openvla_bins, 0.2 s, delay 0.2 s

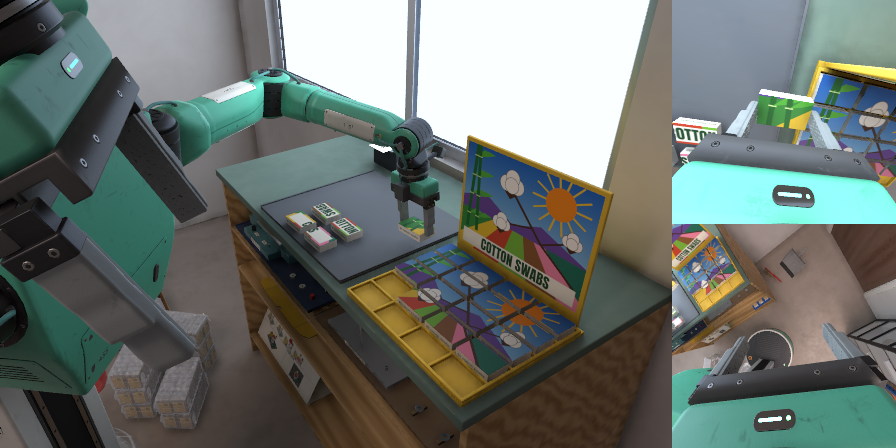R -88 19 274, 41 70 58, 16 57 -81, 110. L 184 -2 1151, 13 85 51, 54 37 -76, 74. Base. Camera 673, -5 -86 -51

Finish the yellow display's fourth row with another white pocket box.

128 128 128 128 128 128 255 114 147 100 128 132 125 166 128 128 128
